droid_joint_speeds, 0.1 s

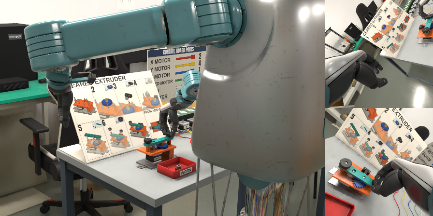R joints 39 30 -64 95 12 -73 69, 488 -152 100, 0 1 -100, 99 -15 0, 20, tips 14 29 124, 21 63 125, 4 64 125. L joints 75 52 -90 91 70 -41 15, 536 241 212, 0 0 -100, -86 51 0, 27, tips 16 -25 125, 21 -68 125, 4 -67 125. Torso joints 483. Base. Camera -515 912 581, 67 -69 -26, -71 -70 2

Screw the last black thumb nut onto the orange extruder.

[0.03, -0.79, 0.25, -0.68, -0.44, -1.30, 1.39, 0.95, 0.005, 0.011, -0.005, 0.000, 0.000, 0.000, 0.000, 0.000, 0.000, 0.00, -0.01, 0.00, 0.01, -0.02, -0.01, 0.03, 0.72, 0.000, 0.000, 0.000, 0.000, 0.000, 0.000, 0.000, 0.000, 0.000, 0.001, 0.000, 0.000, 0.00]
